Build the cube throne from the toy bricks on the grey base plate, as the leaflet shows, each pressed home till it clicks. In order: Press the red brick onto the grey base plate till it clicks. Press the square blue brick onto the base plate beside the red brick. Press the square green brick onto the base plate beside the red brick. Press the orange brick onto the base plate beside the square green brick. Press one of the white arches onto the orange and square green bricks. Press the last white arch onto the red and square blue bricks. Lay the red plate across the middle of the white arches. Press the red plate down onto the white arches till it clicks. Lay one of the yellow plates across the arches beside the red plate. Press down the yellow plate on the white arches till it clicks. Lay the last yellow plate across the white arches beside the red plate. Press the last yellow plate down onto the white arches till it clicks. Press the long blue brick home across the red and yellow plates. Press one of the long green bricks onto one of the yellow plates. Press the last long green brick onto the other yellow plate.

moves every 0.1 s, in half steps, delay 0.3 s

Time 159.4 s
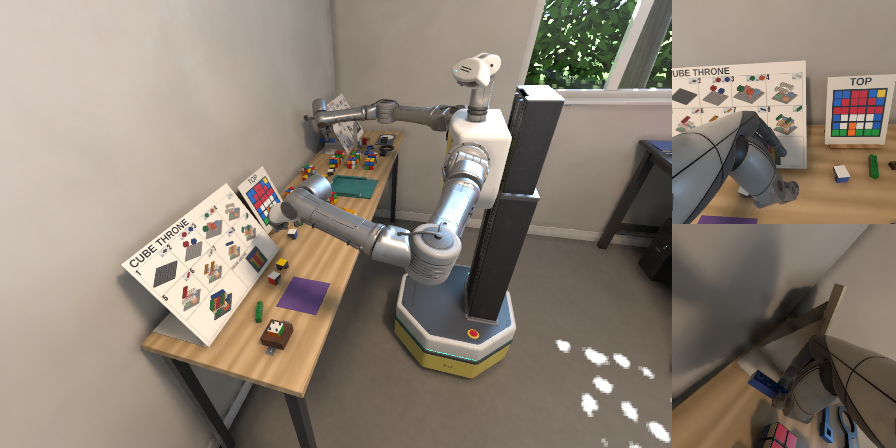C534 R479647689509600503517496598002t516537633i518561635m507548569r489546560e559603646 L452636456499587550600499504025t514478634i516421636m507453580r489457571e546608378

Rt505540479
Rt505540479
R504500501t505540479
Rt505540479
Rt505540479
Rt505540479
Rt505540479
Rt505540479 B500502500
Rt506540479 B499508500
Rt506540479 B497517500
Rt506540479 B496526500
Rt506540479 B495535499
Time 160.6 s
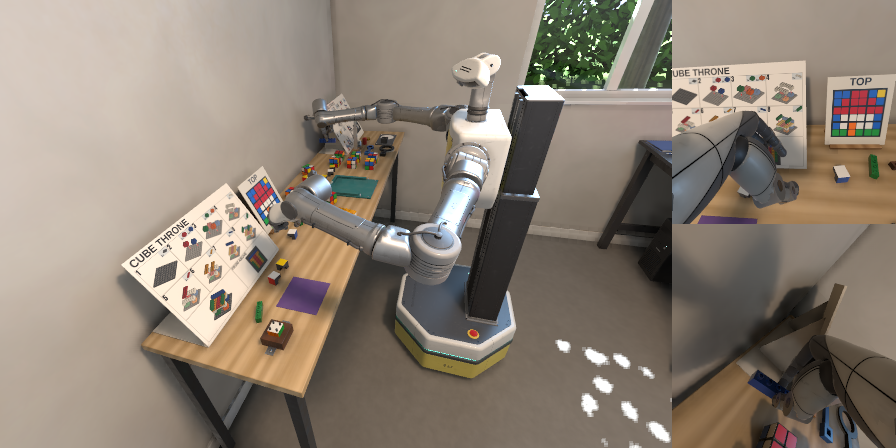C534 R479648689509600503517496598002t516537633i518561635m507548568r489546560e559603646 L452636456499587549600499504025t514478634i516421636m507453580r489457571e546608377

Rt506540479 B494543499
Rt506540479 B492550499
Rt506540479 B491555499
Rt506540479 B491561499
Rt506540479 B490565499
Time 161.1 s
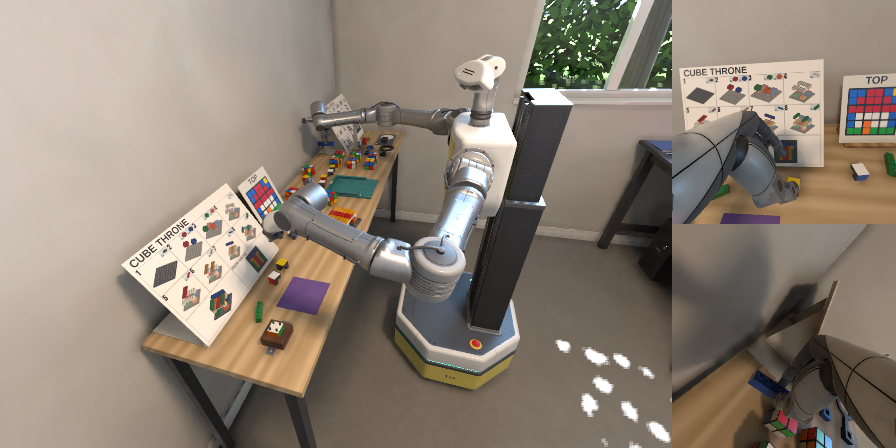C534 R477648675509600503517496598002t516537633i518561635m507548568r489546560e557603631 L450636441499587549600499504025t514478634i516421636m507453580r489457571e543608362

Rt506540479 B490568499
Rt506540479 B489570499
Rt506540479 B489569499
Rt506540479 B489568500
Rt506540479 B490567500
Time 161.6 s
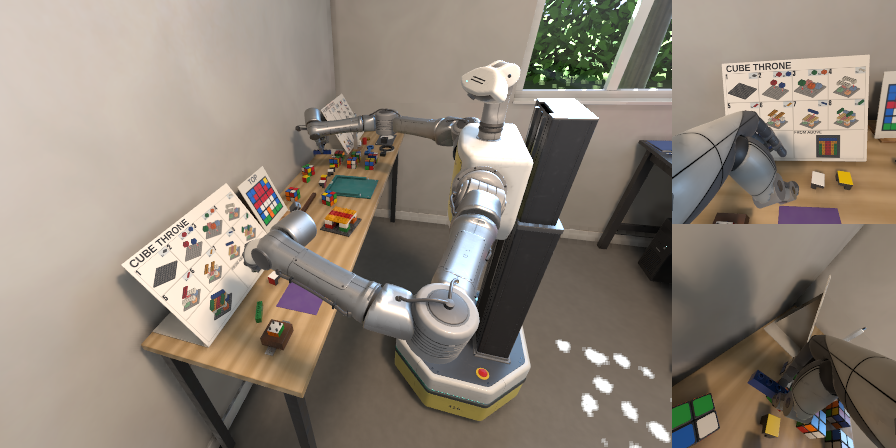C534 R472648642509600503518496598002t516537633i518561635m507548568r489546560e552603598 L444636408499587549600499503025t514478634i516421636m507453580r489457571e537608330

Rt506540479 B491564499
Rt506540479 B491559499
Rt506540479 B492553499
Rt506540479 B493546499
Rt506540479 B494539499
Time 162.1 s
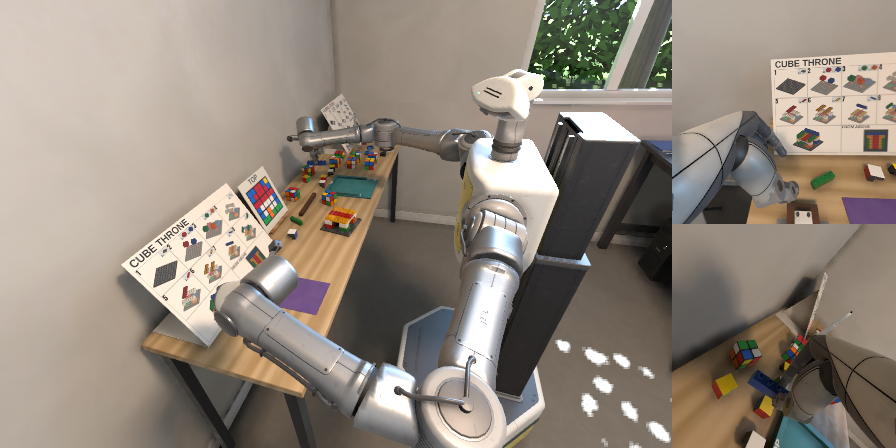C534 R467647606509600503518495598002t516537633i518561635m507548568r489546560e546603562 L438636372499587550600499503025t514478634i516421636m507453580r489457571e531608294

Rt506540479 B495531500
Rt506540479 B497523500
Rt506540479i508462477 B498513500
Rt506540479
Rt506540479
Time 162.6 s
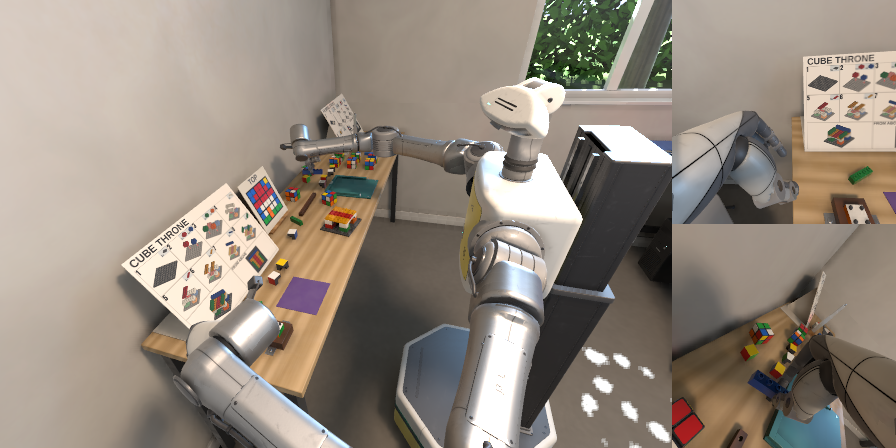C534 R463648583509600503518495598002t516537633i518561635m507548568r489546560e543603539 L434636349499587550600499503025t514478634i516421636m507453580r489457571e527608270

Rt506540479
Rt506540479
Rt506540479
Rt506540479
Rt506540479
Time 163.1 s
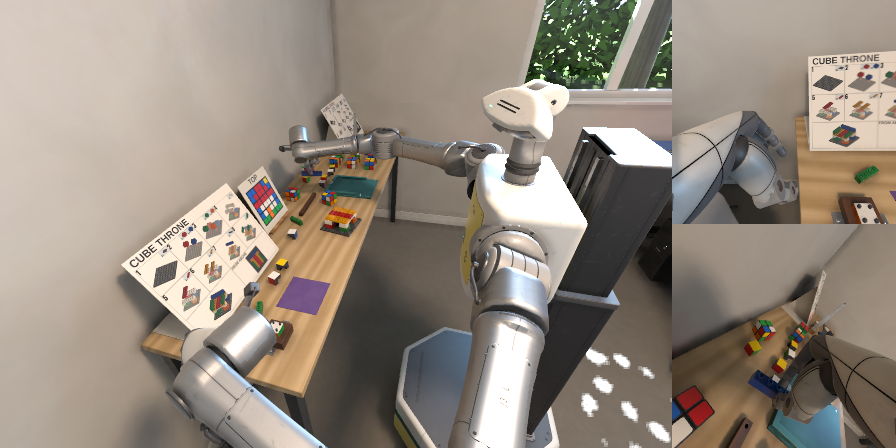C534 R463648580509600503518496598002t516537633i517561635m507548568r489546560e542603536 L434636347499587549600499503025t514478634i516421636m507453580r489457571e526608267

Rt506540479
Rt506540479
Rt506540479
R505498497500498500500t506540479
R507498490500494500500t506540479
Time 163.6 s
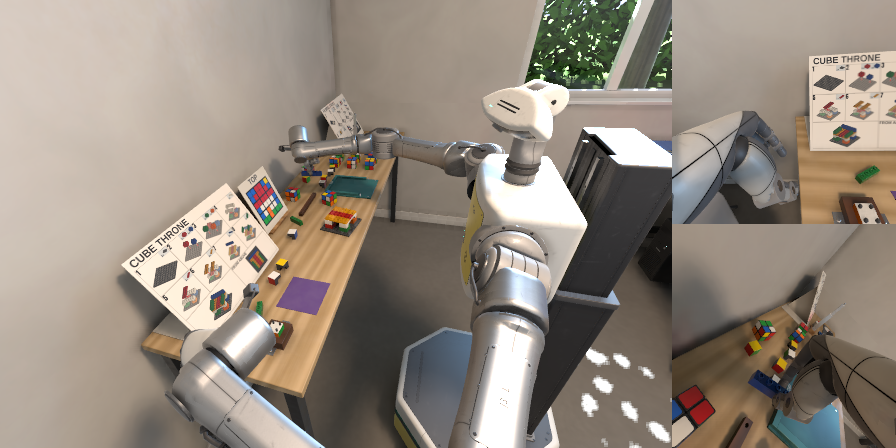C534 R463648580509600503518496598002t516537633i517561635m507548568r489546560e542603536 L434636346499587550600499503025t514478634i516421636m507453580r489457571e526608267

R510498480500488500500t506540479
R517500463500480500500t506540479
R522500446500472500500t506540479
R527498437498466499500t506540479
R526498433498462499500t506540479
R527500431498462499500t506540479
